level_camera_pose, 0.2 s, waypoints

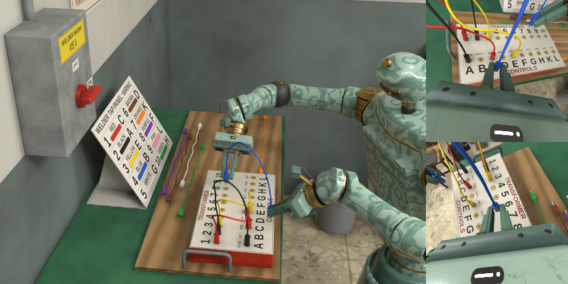R 51 854 1365, -18 68 -70, -97 0 25, 14. L 171 855 1192, -70 62 36, 46 0 89, 14. Base. Camera 993, 0 48 88, 100 -1 0
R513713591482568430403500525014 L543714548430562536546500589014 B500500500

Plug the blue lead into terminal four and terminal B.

R511715585482568429403500525000 L538715546430562536546500589000
